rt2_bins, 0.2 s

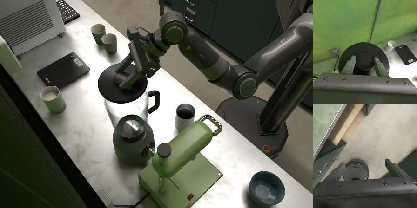R 641 -234 159, 0 0 -100, 0 -100 0, 110. L 726 474 432, 67 24 -70, 35 -94 1, 49. Camera 593 963 1034, 4 -55 -83, -100 -6 -1

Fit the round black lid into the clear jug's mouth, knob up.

0 128 128 128 128 128 128 0 124 143 119 129 129 129 164
